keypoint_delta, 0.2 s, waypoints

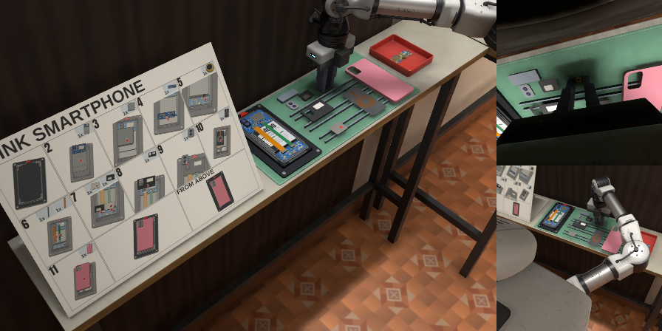R 187 771 974, -1 100 0, 76 0 65, 18. Base. Camera 783, 0 74 68, 100 -1 0

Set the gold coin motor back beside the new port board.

R499500500510501507494501494 B500500500
